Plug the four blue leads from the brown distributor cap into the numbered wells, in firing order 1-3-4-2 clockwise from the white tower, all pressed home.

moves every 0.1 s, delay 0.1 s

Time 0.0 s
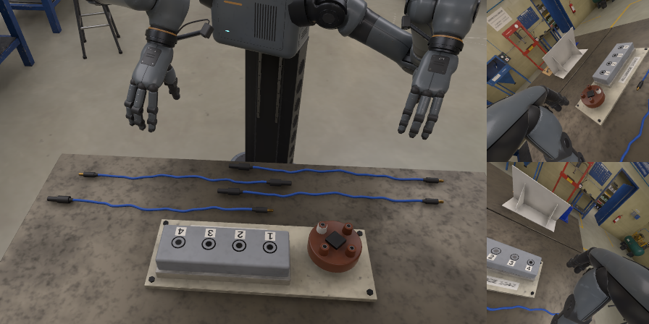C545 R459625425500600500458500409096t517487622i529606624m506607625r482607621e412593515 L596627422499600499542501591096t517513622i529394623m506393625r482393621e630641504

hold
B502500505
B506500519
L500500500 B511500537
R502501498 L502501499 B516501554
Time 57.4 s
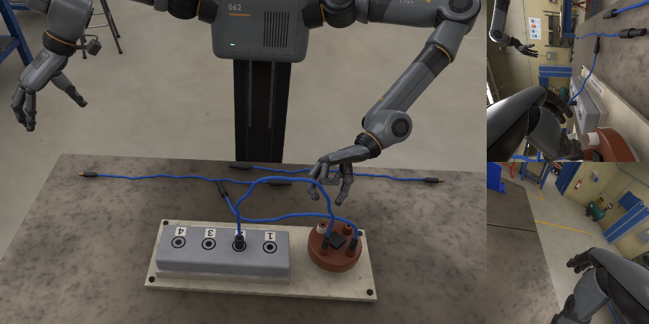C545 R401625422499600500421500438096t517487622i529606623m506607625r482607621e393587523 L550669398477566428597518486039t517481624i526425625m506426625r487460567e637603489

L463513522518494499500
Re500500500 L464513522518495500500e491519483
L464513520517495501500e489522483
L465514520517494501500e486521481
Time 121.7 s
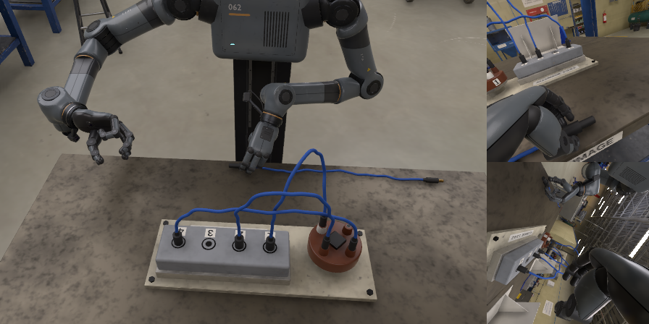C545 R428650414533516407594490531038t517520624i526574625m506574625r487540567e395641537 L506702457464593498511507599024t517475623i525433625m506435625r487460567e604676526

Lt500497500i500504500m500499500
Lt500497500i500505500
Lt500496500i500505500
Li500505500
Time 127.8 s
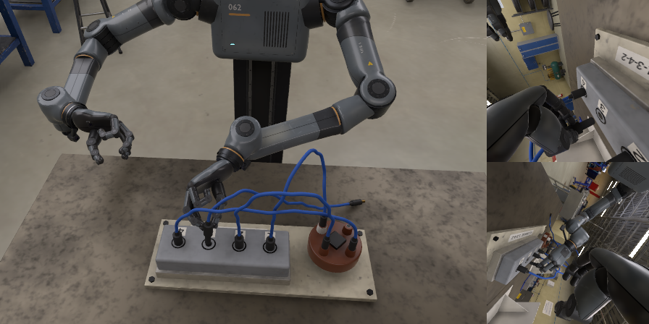C545 R428650415533516407594490531038t517520624i526574625m506574625r487540567e395641537 L484669380510542410600497509009t518466622i524442624m506439624r486457556e586641456

hold
hold
hold
hold
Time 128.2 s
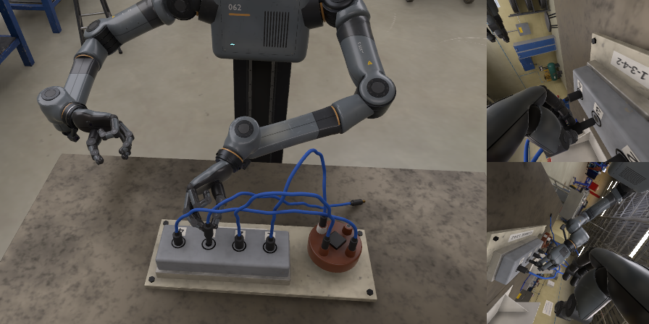C545 R428650414533516407594490531038t517520624i526574625m506574625r487540567e395641537 L484670380510544411599495509009t518466622i524442624m506439624r486457556e586640456

hold
hold
L500500500
L499501500
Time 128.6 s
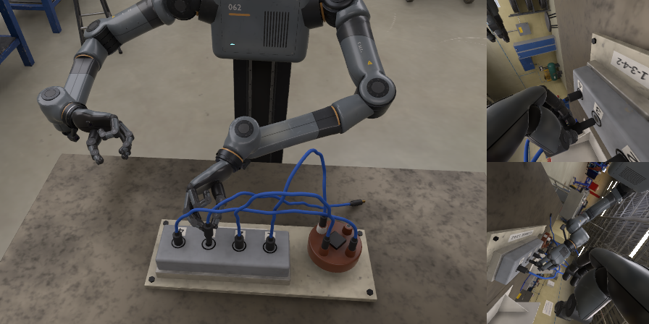C545 R428650414533516407594490531038t517520624i526574625m506574625r487540567e395641537 L484670380510544411599495509009t518466622i524442624m506439624r486457556e586640456

L498503500
L498504500t502467484m500516492
L500504500e499499499
L500503501
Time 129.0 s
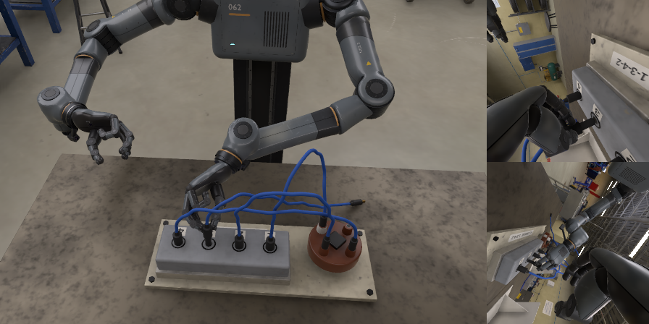C545 R428650415533516407594490531038t517520624i526574625m506574625r487540567e395641537 L483671380510544411599495509009t517466622i524442624m506439624r486457556e585641456

L500503501
L500504501
L501505500
hold
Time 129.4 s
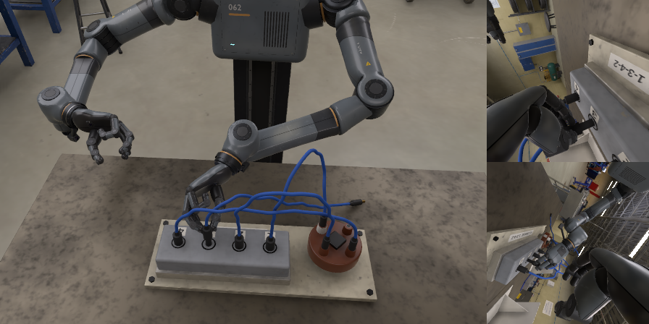C545 R428650415533516407594490531038t517520624i526574625m506574625r487540567e395641537 L483673381510544411599496509009t517466622i524443624m506439624r486457556e585641456

hold
hold
hold
L500502500
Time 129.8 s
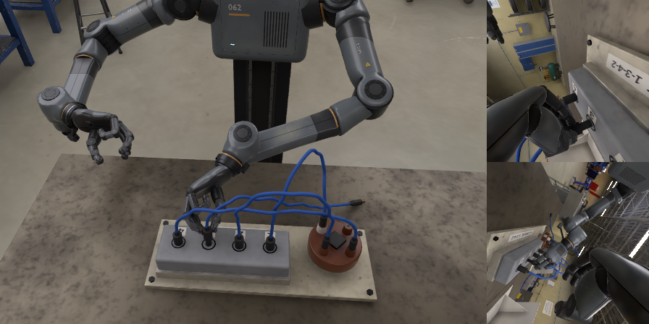C545 R428650415533516407594490531038t517520624i526574625m506574625r487540567e395641537 L483674381510544411599496509009t517466622i524443624m506439624r486457556e585641456

L500505500
L500507500
L501507500
L501506500
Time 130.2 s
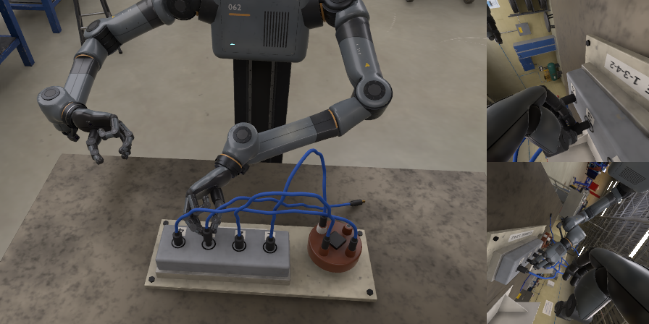C545 R428650415533516407594491531038t517520624i526574625m506574625r487540567e395641537 L483675381510544411599496509009t516466622i524443624m506439624r486457556e584642456

hold
L501505499
hold
hold
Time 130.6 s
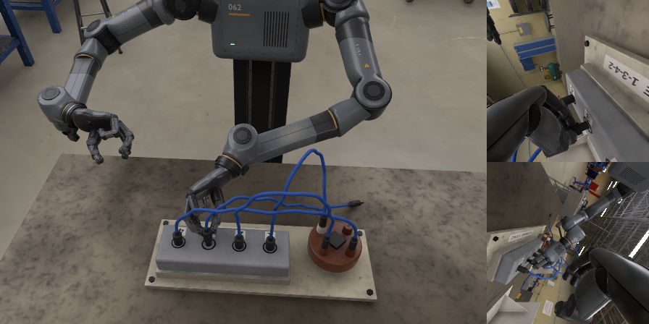C545 R428650415533516407594491531038t517520624i526574625m506574625r487540567e395641537 L483676381510544411599496509009t516466622i524443624m506439624r486457556e584643457

L501506499
L501509499
L501511500
L502513500
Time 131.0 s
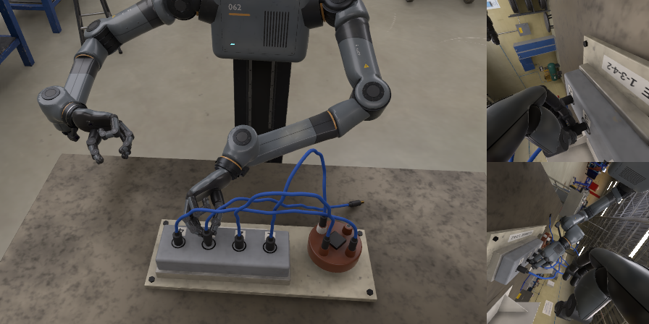C545 R428650415533516407594491532038t517520624i526574625m506574625r487540567e395641537 L483677381510544411599496509009t515466622i524444624m506439624r486457556e584643457

L502515499
R500501498 L501516498t508467484i499515493m500517491
L502517498t510466484i499516493m500519491
L502516496t509473488i499512495m500515494
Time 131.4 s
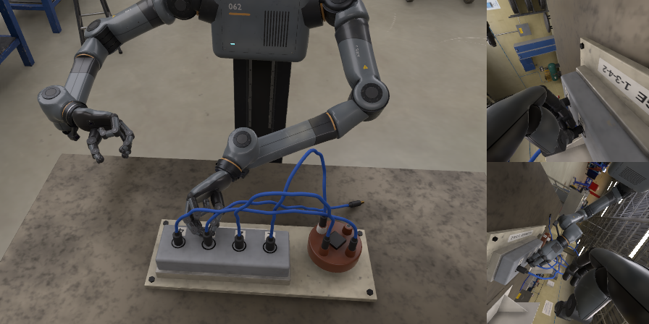C545 R428649415533516407594491532038t517520624i526574625m506574625r487540567e395641537 L482679381510543410600496509002t511463621i524448622m506440623r486457556e583645458

L502516495t509476491i499509497m500513495r500501501
Lt509477490m500514494
Lt509476489
Lt509475489m500515493
